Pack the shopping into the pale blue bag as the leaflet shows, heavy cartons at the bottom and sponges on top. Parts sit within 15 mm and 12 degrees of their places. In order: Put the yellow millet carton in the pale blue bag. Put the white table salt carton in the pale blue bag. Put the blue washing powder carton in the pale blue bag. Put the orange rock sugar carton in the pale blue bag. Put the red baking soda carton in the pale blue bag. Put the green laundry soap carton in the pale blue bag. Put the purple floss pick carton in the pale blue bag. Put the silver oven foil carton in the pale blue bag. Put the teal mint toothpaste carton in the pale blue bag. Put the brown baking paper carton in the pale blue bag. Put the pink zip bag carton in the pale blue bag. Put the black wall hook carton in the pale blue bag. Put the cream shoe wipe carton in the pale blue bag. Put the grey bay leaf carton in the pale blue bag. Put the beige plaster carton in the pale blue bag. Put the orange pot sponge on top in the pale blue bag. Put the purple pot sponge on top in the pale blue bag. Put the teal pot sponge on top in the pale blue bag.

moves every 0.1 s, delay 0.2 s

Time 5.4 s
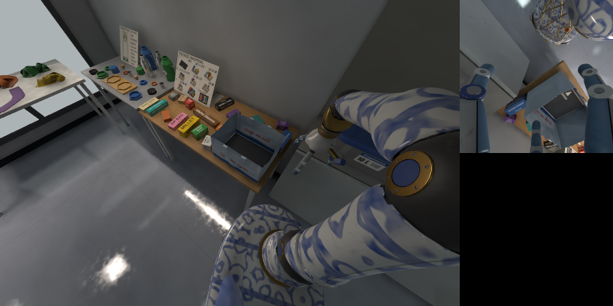C556 R575625327499600500403499525142t500418647i571541647m429541647e549529258

hold
R500497500
R500490500e500491500
R500482500e500482500
R500479500e500478501
R500481500e500479501
R500487500e500485501
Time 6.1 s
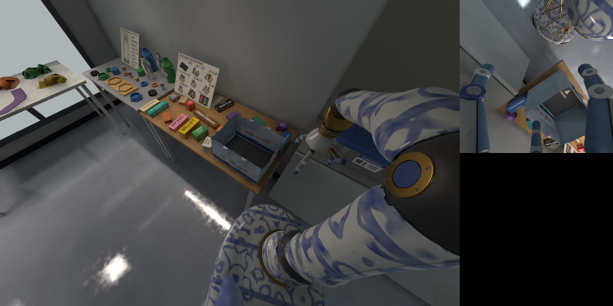C556 R575624327499600500403499525142t500418647i571541647m429541647e549529258

R500495500
hold
hold
hold
hold
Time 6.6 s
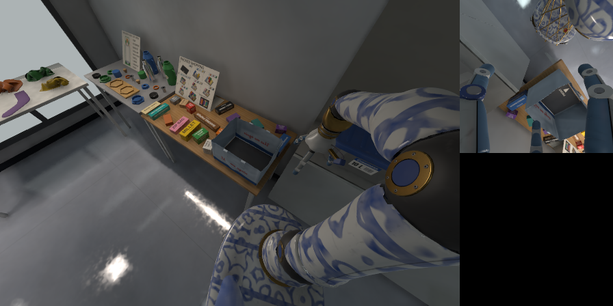C556 R575625327499600500403499525142t500418647i571541647m429541647e549529258

B500503498
B499508493
B498515487
B497522482
B497529477
B497535472
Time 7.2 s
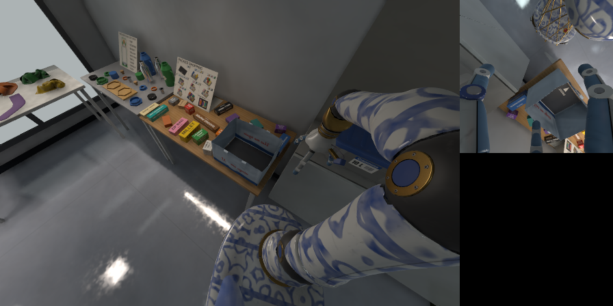C556 R575625327499600500403499525142t500418647i571541647m429541647e549529258

B496539468
B496543465
B496547462
B495548460
B495549460
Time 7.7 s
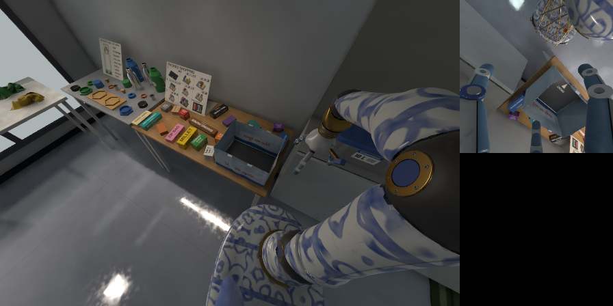C556 R575625327499600500403499525142t500418647i571541647m429541647e549529258

B496549460
B496547461
B495545463
B496542466
B496538469
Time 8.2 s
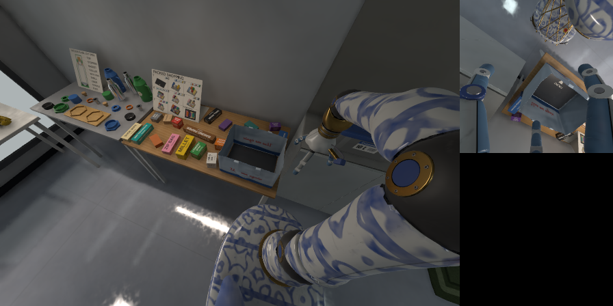C556 R575625327499600500403499525142t500418647i571541647m429541647e549529258

B497531475
B497525480
B498519484
B498513490
hold
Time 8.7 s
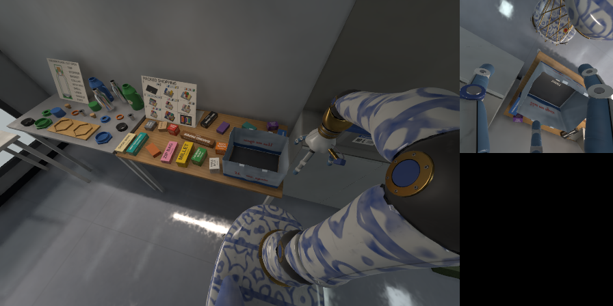C556 R575625327500600500403499525142t500418647i571541647m429541647e550529258

B502507499
B507515500
B512526500
B516537501
B519546500
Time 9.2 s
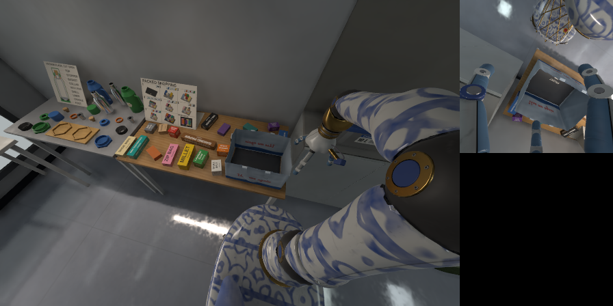C556 R575625327499600501403499525142t500418647i571541647m429541647e551529257

B522552500
B524557500
B525559500
B525560501
B524558501
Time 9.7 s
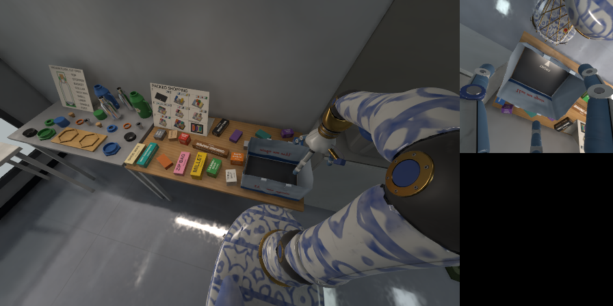C556 R575625327499600500403499525142t500418647i571541647m429541647e552529256

B523554500
B520547500
B516538500
B512528500
B508517500
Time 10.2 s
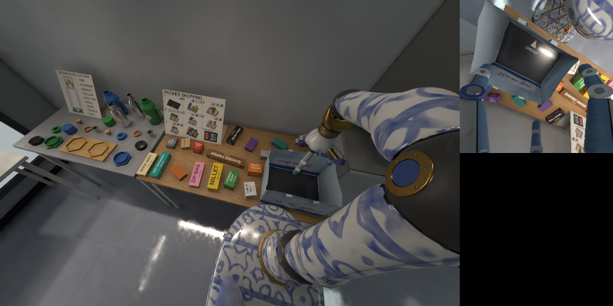C556 R575625327500600500403500525142t500418647i571541647m429541647e549529258

hold
hold
hold
hold
hold
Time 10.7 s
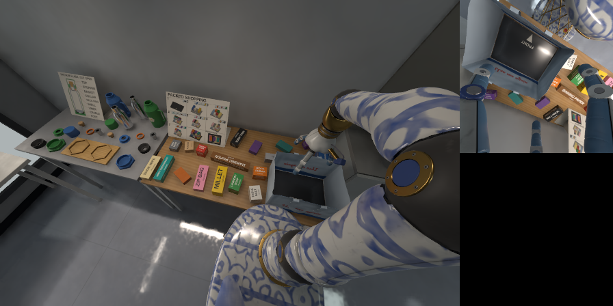C556 R575625327499600500403499525142t500418647i571541647m429541647e549529258

hold
R494504501t500504500i497498500m503498500
R486508502t500509500i492495500m508495500
R477514503t500512500i490494500m510494500
R468520504500499500500t500510500i491495500m509495500
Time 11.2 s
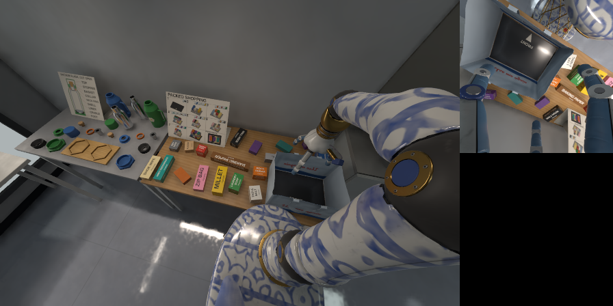C556 R571627328500600500403499525135t500424647i565537647m435538647e549529258

R461525506t500508500i491495500m509495500
R457527507500499500500t500506500i491495500m509495500
R455528506t500505500i491495500m509495500
R455528506501499501500t500506500i497498500m503498500
R455528506501499501500t500507500i497498500m503498500
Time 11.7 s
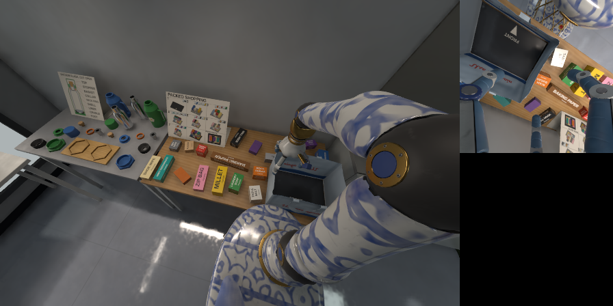C556 R552640330500600499403500524109t500436647i553531647m447531647e546530265

R455528506t500501500i499500500m501500500
R455528507501499500500t500503501i488493500m512493500
R455528507t500498500i499500500m501500500
R455528506500499501500t500504499i499500499m501500499
R455528506500499501500t500503499
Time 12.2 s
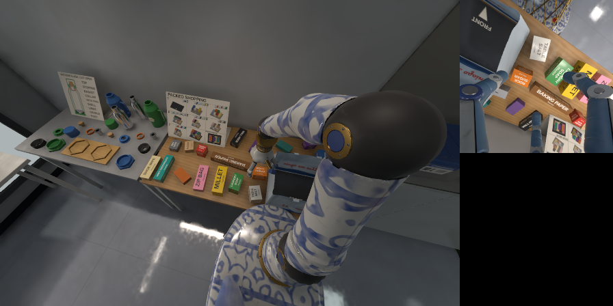C556 R525657334501600500402501522095t500440647i546527647m454527647e540534278

R455528507501498501500
R455528507i501500500m499500500
R455529507
R455529507
R456528507501499501500e467524518
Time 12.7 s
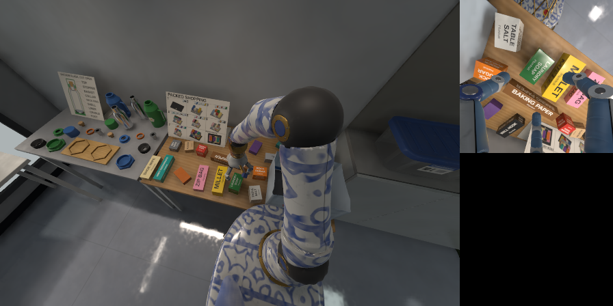C556 R501672337500600499402501520097t500444647i549528646m451528646e527544293

R458526507
R466521505501499500500
R477515504
R486509503
R492505502500500501500
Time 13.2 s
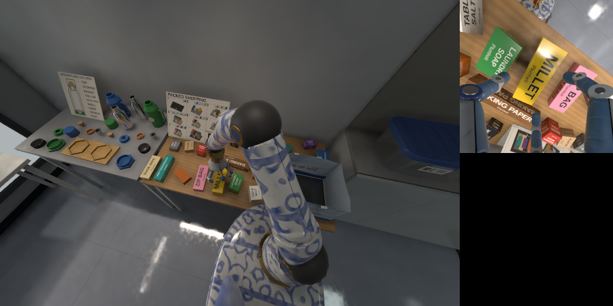C556 R484683339501600500402501519097t500444647i549528646m451528646e512555300

R495502501
R497501500
hold
hold
hold
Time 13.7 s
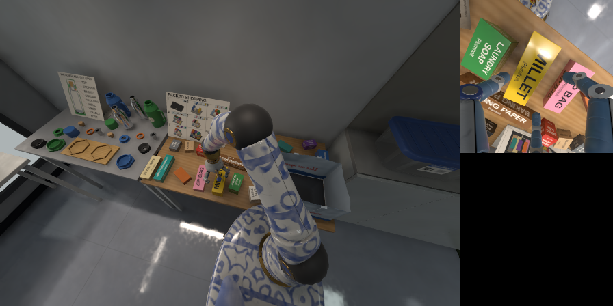C556 R481685339500600500402500519097t500444647i549528646m451528646e510557301

R503503499500499501500
R505507498
R505512498501499501500
R503516499
R501524499
R501530500
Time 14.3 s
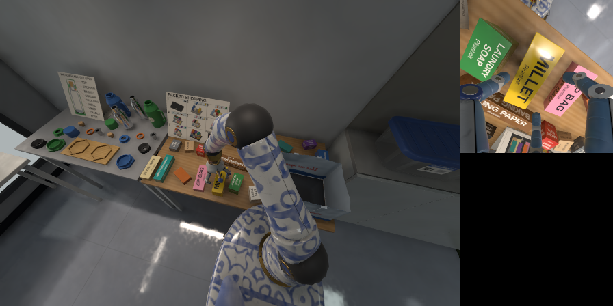C556 R482689339499600501402499518097t500444647i549528646m451528646e510559303

R502523500
R503510499
hold
hold
hold
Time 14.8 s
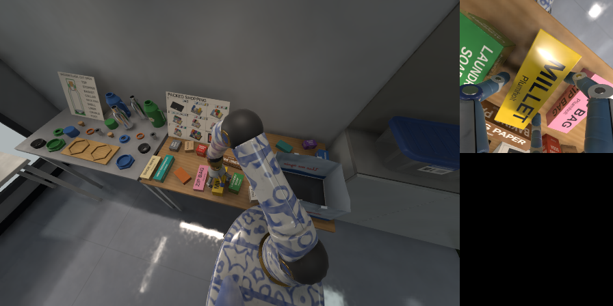C556 R483699339499600501402499518097t500444647i549528646m451528646e508565307

R501500500t500519500i487493500m513493500
Rt500511504i493496503m507496503
Rt500507504
Rt500506504i495496503m505496503
Rt500507504i495495503m505495503
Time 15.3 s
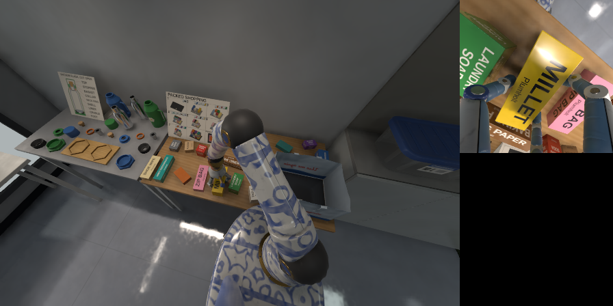C556 R484699339499600501402499518081t500453650i542525649m457525649e508565307

R500500500
Rt500512501i495494502m504494502
Rt500512500i494493502m505492502
Ri494492501m506492501
hold
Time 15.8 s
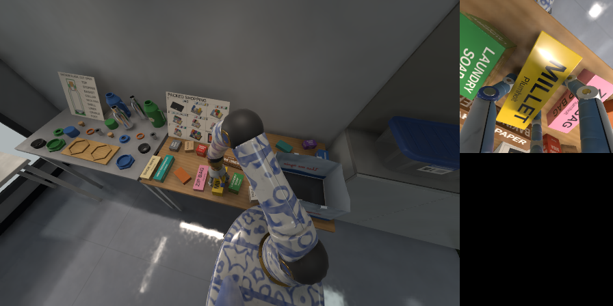C556 R484699339499600501402499518077t500455654i540524653m459524653e508565307

hold
R500495500
R500486500
R502472500
R506461499
R513456498
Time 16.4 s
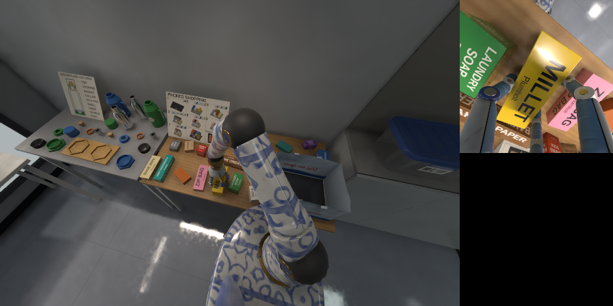C556 R484693338499600501402498518076t500454654i539524653m460524653e510560304

R521456497
R532462496
R541466495499501500500
R545470494
R546470494
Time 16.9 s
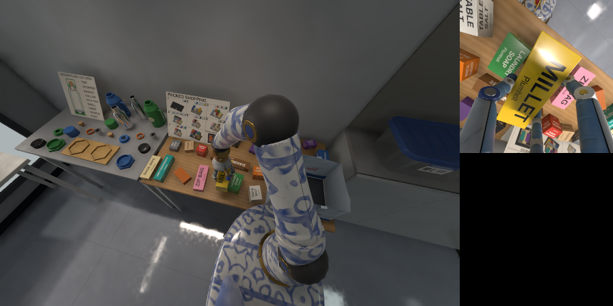C556 R495674337498600501402498518076t500454654i539524653m460524653e524545294

R546471493499501499500
R546471493
R546471493499501499500
R546470494
R547471494500501499500
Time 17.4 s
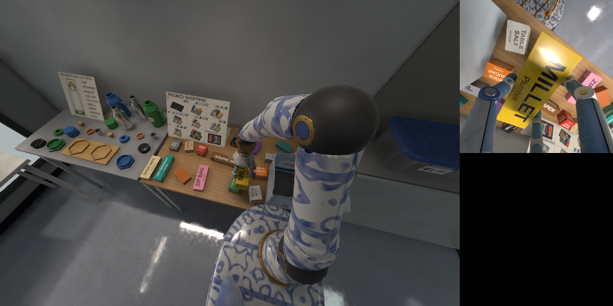C556 R522657334498600501402498519076t500454654i539524653m460524653e539535280

R547474494
R550480493499501499500
R552488493
R553494493499501499500
R553498493
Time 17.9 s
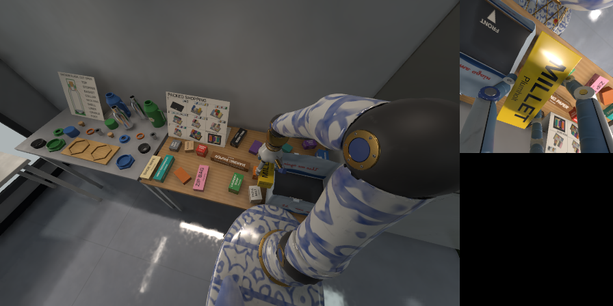C556 R548646330498600501402498521076t500454654i539524653m460524653e547531268

R553501492500501498500
R553504492500502498500
R553505492
R553505493499501499500
R553506493e514506516
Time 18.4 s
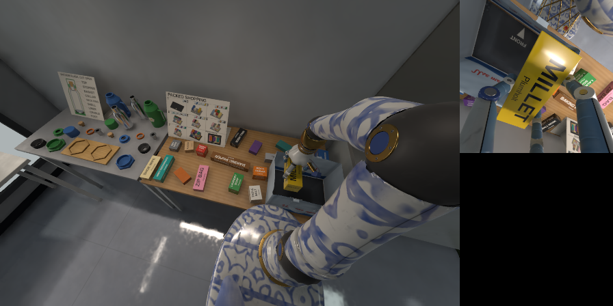C556 R573647327499600501403499523076t500454654i539524653m460524653e553532270

R552509493500501499500e515508518
R551513493
R549517493500501498500
R544521494
R536524495500501499500
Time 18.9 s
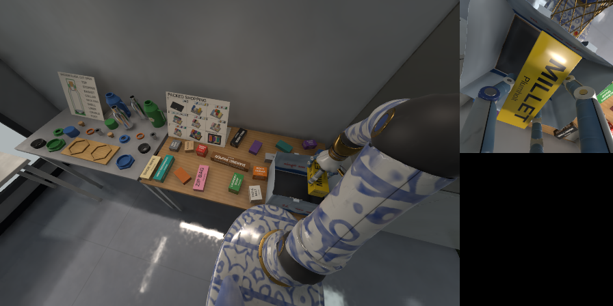C556 R601653324499600500403499524076t500454654i539524653m460524653e563536280

R524531497
R512537498
R504533500
R500525500
R499516500
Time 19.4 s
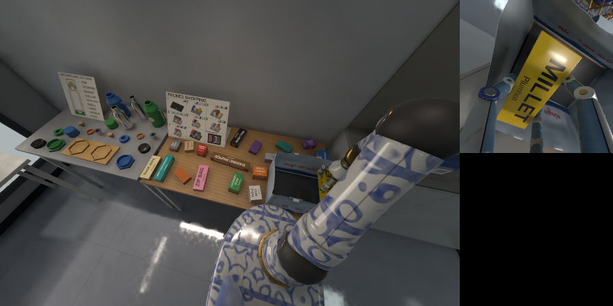C556 R615671322499600500403499525076t500454654i539524653m460524653e575546290

R499510500
R499504500
R499502500
hold
hold
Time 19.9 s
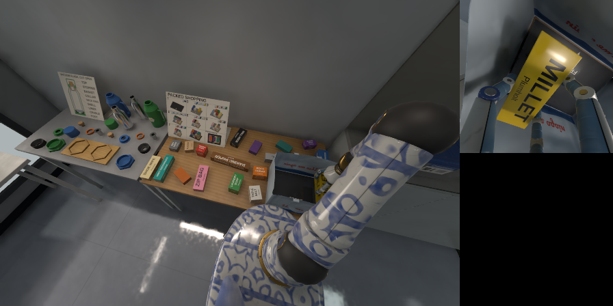C556 R615677322500600500403500525076t500454654i539524653m460524653e578548292

hold
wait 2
R498504498501500499500
R497511497502500499500
R498518497502500500500
R499523498
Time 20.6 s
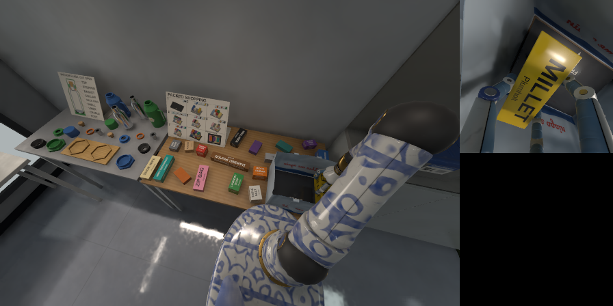C556 R614679322501600501403500525076t500454654i539524653m460524653e579549293

R499525500
R499524500
R500519500
R500514499
R500510499
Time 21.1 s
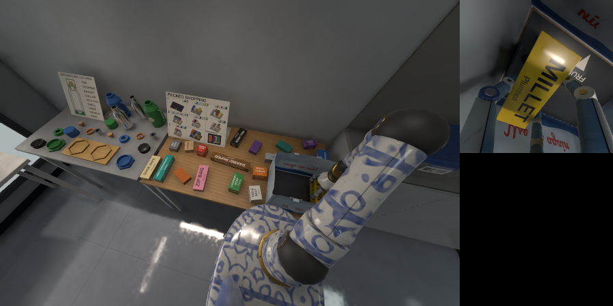C556 R614692321500600502403499525076t500454654i539524653m460524653e586557297

R500505500
R500502500
hold
hold
hold
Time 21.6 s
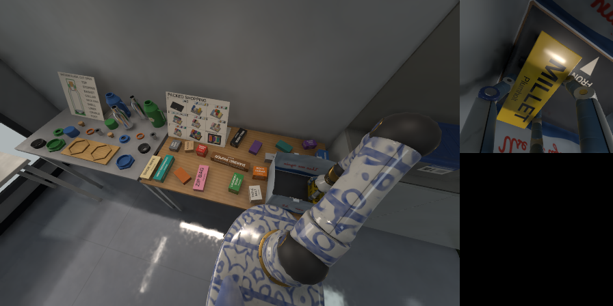C556 R614696321500600502403500525076t500454654i539524653m460524653e588559298

Rt500493499i510506500m490506500
Rt500485497i516509498m484509498
Rt500493496i512506498m486507498
R500500500t500493496i506503497m494503497
R500501500t500494496i506503497m494503497
Rt500497497i505503497m494503497
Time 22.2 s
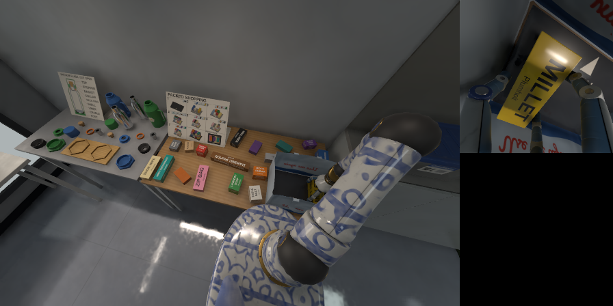C556 R614696321500600502403500525101t500445650i551530651m447531651e588559298

Rt500501497i504502497m496502497
Rt500504499i501500498
Rt500503499i499499498m501499498
Rt500502500i497498499m502498499
Ri497498499m503498499
hold
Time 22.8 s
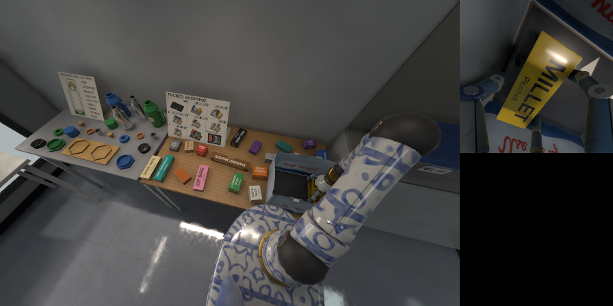C556 R614696321500600502403500525104t500445647i553531647m445531647e588560298

R500498500
R500492500
R500484500
R500471500e483481491
R500460500e477475486
R499452500e474471481
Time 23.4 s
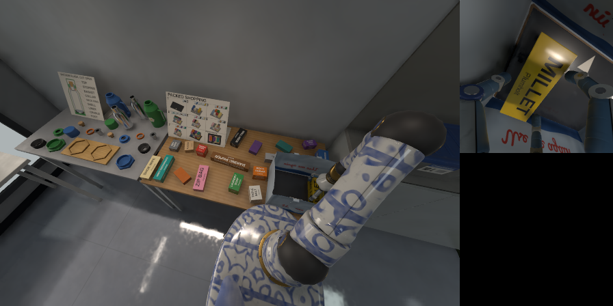C556 R614689321501600503403500525101t500445647i552530647m447531647e584555296

R500448500e474472478
R498447500499501501500
R495452501499503501500
R488464504500506500500
R479477508500510500500
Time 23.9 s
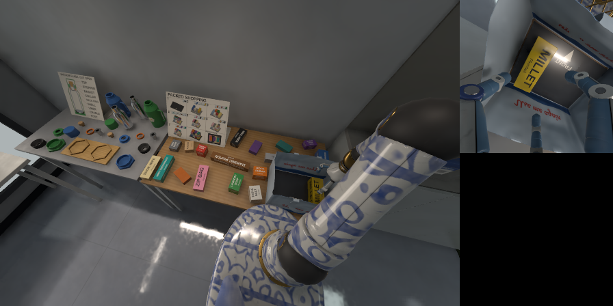C556 R613663322500600503404500527102t500445647i552530647m447531647e571540284

R469488511499514501500
R461495512499517501500
R458498511500518501500
R456499510500519501500
R457499509500519501500
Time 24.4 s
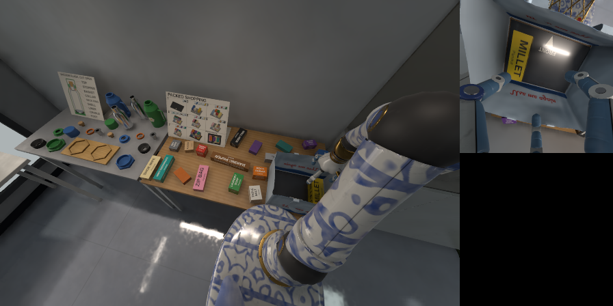C556 R596656326501600502414499551102t500445647i552530647m447531647e559536280

R457499508500519501500
R457499506500519501500
R457499505500519501500
R456499504499519501500
R456499503499519501500
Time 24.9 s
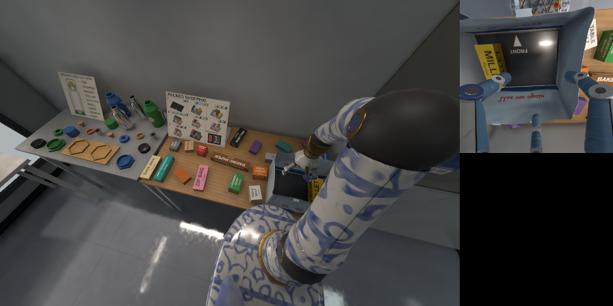C556 R572656330501600502437499578102t500445647i552530647m447531647e550534278

R456499502500519501500
R456500501500519501500
R455503499500519501500
R457506497500518501500
R462512497500517501500
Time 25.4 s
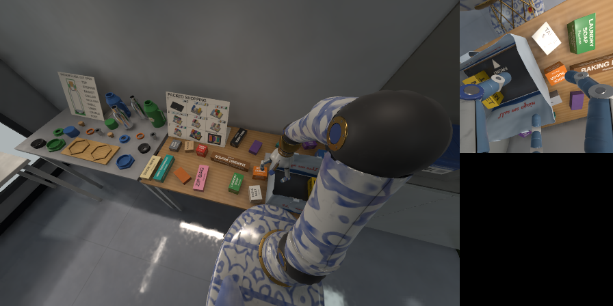C556 R546656330501600501472500596102t500445647i552530647m447531647e542533276

R467520497500514501500e481506513
R477532498500510501500
R487541498500506501500
R495545499
R499543499
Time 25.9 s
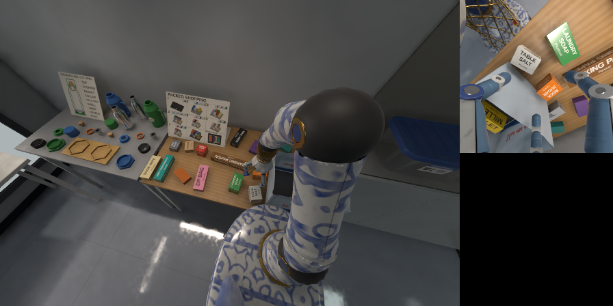C556 R533672329501600500491500600101t500445647i552530647m447531647e532538286

R501533499
R501522500
R501510500
hold
R500500500
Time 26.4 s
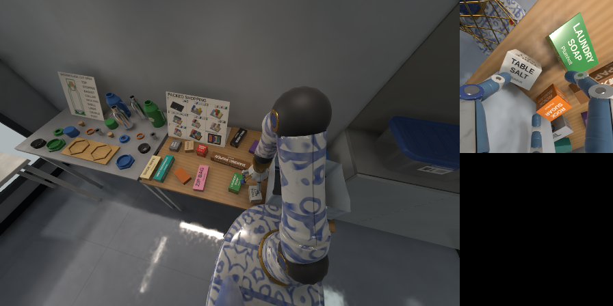C556 R533685328500600500491500600101t500445647i552530647m447531647e531547299

hold
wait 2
Rt500495501i483490500m518490500
Rt500488500i485491501m516491501
Rt500488500i486492501m515491501
Rt500488499i488493500m512493500
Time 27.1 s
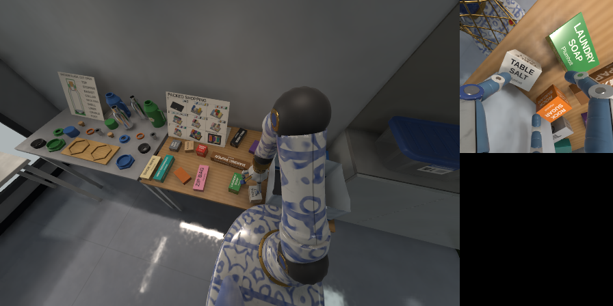C556 R533685329500600500491500600093t500443647i545526647m454527647e532547299

Rt500490499i488493500m512493500
Rt500491499i488493499m512493499
Rt500492499i488493499m512493499
Rt500493499m509495499
Rt500493499
